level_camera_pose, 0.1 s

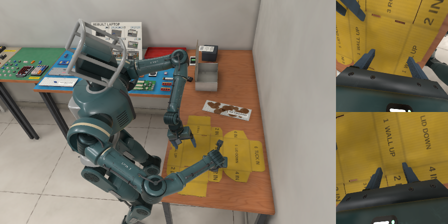R 145 1066 702, 8 89 46, 99 -1 -15, 56. L 6 1034 799, 28 96 -4, -95 28 14, 90. Base. Camera 1099, -6 70 71, 100 8 0
R536767425508589546599499485056 L501758450528596496405528514090 B500500500

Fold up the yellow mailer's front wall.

R536767425508588547599499485056 L501768449528596495405528515090
